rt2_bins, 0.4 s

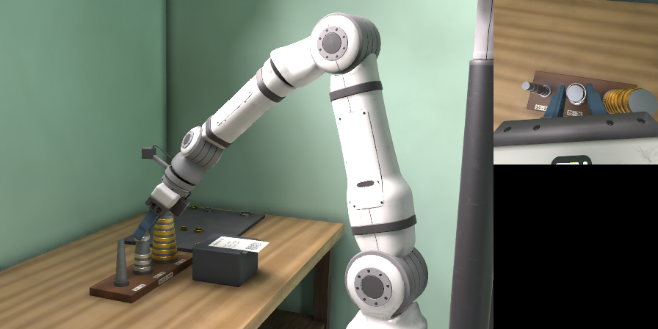R 581 -65 109, 56 13 -82, 22 -98 0, 32. Base. Camera -77 1003 465, 36 -92 -17, -93 -37 2

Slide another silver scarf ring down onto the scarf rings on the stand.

0 127 128 119 128 124 129 196 128 128 128
